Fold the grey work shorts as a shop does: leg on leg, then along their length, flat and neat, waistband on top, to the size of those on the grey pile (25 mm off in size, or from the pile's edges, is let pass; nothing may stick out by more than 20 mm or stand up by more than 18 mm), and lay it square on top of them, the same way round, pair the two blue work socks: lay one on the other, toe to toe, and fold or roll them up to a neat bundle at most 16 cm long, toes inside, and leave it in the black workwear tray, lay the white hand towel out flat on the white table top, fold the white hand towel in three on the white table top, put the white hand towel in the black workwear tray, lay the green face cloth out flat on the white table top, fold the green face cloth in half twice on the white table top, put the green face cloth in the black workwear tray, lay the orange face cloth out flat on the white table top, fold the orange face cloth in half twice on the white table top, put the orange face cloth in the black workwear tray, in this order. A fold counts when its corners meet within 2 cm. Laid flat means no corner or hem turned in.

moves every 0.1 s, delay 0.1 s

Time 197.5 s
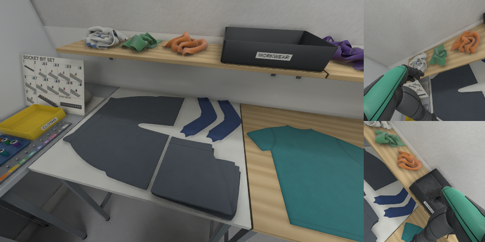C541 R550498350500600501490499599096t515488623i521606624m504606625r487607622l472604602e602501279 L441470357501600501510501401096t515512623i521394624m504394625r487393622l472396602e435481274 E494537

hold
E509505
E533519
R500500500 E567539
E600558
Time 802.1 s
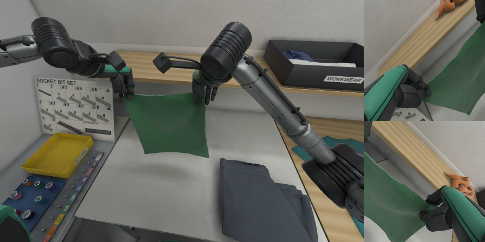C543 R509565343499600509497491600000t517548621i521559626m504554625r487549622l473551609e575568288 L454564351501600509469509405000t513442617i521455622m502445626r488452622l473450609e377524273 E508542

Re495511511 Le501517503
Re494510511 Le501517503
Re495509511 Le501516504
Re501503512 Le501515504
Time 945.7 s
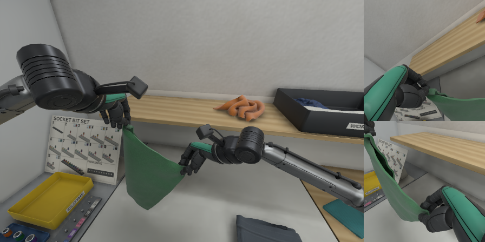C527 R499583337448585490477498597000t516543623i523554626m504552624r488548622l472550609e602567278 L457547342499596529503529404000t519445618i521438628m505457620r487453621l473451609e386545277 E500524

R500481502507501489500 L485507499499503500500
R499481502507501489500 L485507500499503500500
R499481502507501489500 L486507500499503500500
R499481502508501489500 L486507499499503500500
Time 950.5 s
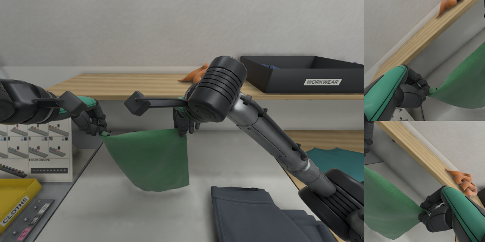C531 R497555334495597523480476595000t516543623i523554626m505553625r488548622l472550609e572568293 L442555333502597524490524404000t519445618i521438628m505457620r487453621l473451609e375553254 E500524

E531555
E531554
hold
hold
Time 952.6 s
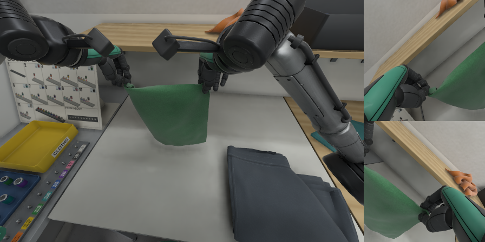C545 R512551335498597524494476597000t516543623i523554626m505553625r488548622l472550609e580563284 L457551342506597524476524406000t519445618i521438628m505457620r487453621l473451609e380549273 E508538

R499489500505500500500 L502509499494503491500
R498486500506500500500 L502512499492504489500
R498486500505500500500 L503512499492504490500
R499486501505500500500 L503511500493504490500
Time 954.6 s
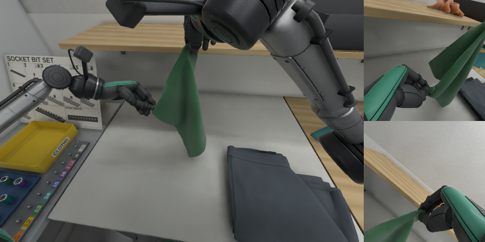C545 R502527338495582557493443582000t516543623i523554626m505553625r488548622l472550609e575554289 L472572339569565468463493407000t520445618i521438628m505457620r487453621l473451609e380562265 E508538

R491493501505499501500 L512506498492500491500
R491494502505499501500 L512506498492500491500
R491494501505500500500 L511506499492501491500
R495496500503500500500 L507504499495501494500
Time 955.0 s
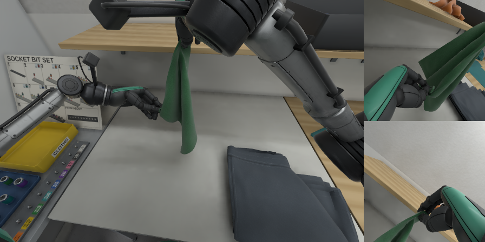C545 R498524339494578563493437577000t516543623i523554626m505553625r488548622l472550609e573553290 L478574338577550460461487409000t520445618i521438628m505457620r487453621l473451609e384568266 E508538

R498498500 Li498530487
hold
hold
hold
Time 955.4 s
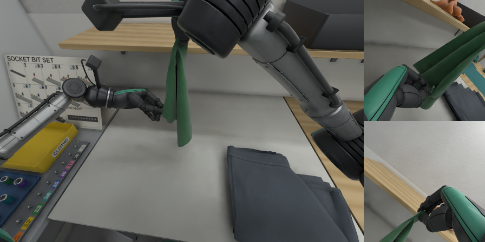C545 R497524339494577564493436576000t516543623i523554626m505553625r488548622l472550609e572553291 L479575338578546458460486409000t520445619i522438628m505457620r487453621l473451609e386570267 E508538

Lt499483489i498526489m500499501r500499500l500499500
Lt497497498i498518493m500493503r500495501l499495500
Lt496513504i500508497m499487505r500492500l499489501
Lt497519506i501504498m499490504r500492500l500492500
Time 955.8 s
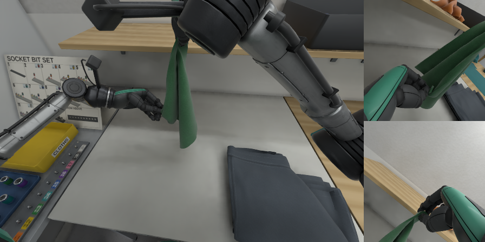C545 R497524339494577564493436576000t516543623i523554626m505553625r488548622l472550609e572553291 L479575338578546458460486409000t518446619i519438627m505454622r487450622l472448609e386570267 E508538

Lt497520506i501501499m499490503r500493500l500495499
Lt498511503l501497499
hold
Lt500499499
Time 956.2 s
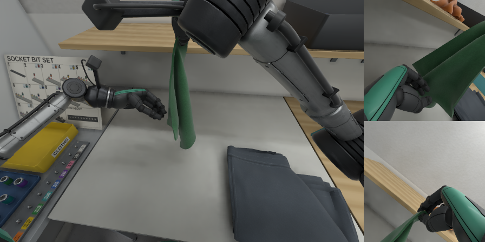C545 R497524339494577564493436576000t516543623i523554626m505553625r488548622l472550609e572553291 L479575338578546458460486409009t515466625i521442625m504442625r487442622l472440609e385570267 E508538

Lt500503500i500496500m500496500r500495500l500496500
hold
hold
hold
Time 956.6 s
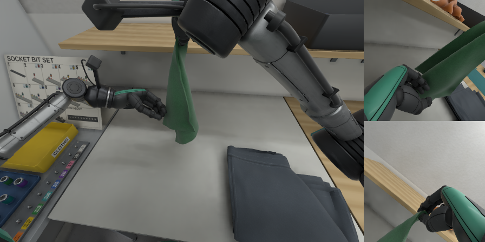C545 R497524339494577564493436576000t516543623i523554626m505553625r488548622l472550609e572553291 L479575338578546458460486409014t515468625i521439625m504438625r487438622l473436609e385570267 E508538

Ll500499500
hold
L498498501t500504500i500496500m500496500r500497500l500496500
L495496502
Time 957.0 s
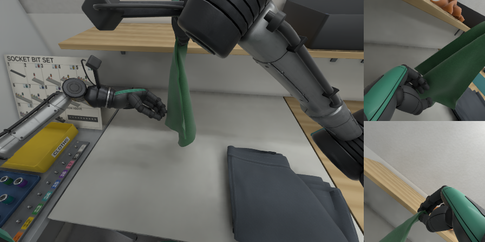C545 R497524339494577564493436576000t516543623i523554626m505553625r488548622l472550609e572553291 L479575338578546458460486409016t515469625i521438626m504438625r487437622l473435609e385570267 E508538

L492495504t500504500i500496500m500496500r500497500l500497500
L491495505t500505500i500496500m500495500r500495500l500496500
L489493506
L485491508l500497500
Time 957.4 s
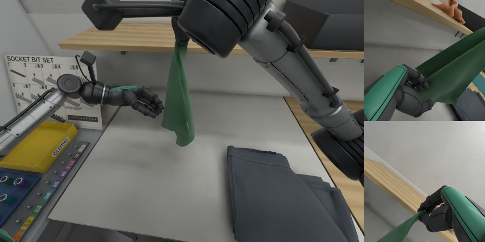C545 R497524339494577564493436576000t516543623i523554626m505553625r488548622l472550609e572553291 L475573339578546458460486409027t515474625i521433625m504432625r487432622l473430609e385570267 E508538

L483489509i500499500
L482489509
L486491507
L494496503
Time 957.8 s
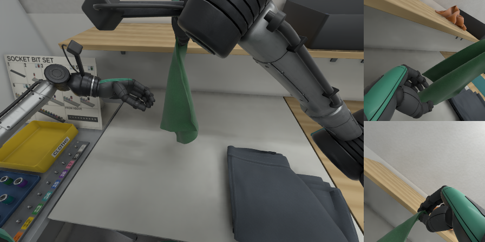C545 R497524339494577564493436576000t516543623i523554626m505553625r488548622l472550609e572553291 L468568343578546458460486409030t514476625i521431626m504430625r487430622l473428609e384568268 E508538

L499499501
hold
hold
hold
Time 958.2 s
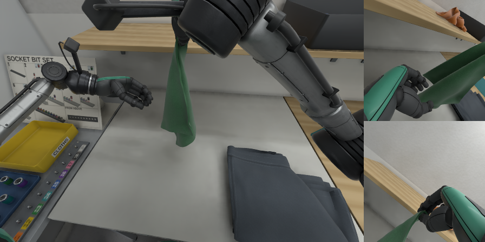C545 R497524339494577564493436576000t516543623i523554626m505553625r488548622l472550609e572553291 L467568344578546458460486409030t514476625i521431626m504430625r487430622l473428609e384567268 E508538

hold
L501500500
hold
hold
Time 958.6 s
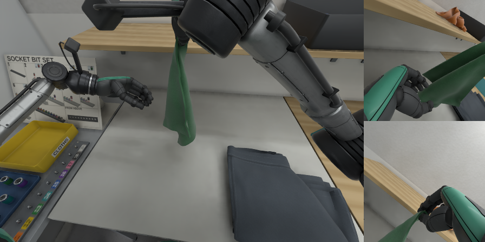C545 R497524339494577564493436576000t516543623i523554626m505553625r488548622l472550609e572553291 L468568344578546458460486409030t514476625i521431626m504430625r487430622l473428609e385567268 E508538

hold
hold
hold
hold
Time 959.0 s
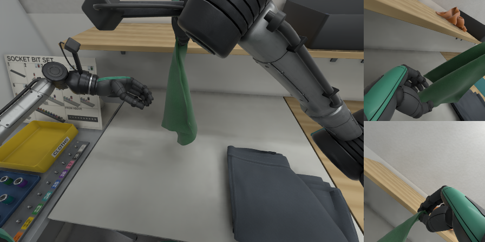C545 R497524339494577564493436576000t516543623i523554626m505553625r488548622l472550609e572553291 L468568344578546458460486409030t514476625i521431626m504430625r487430622l473428609e385568268 E508538

hold
hold
hold
hold
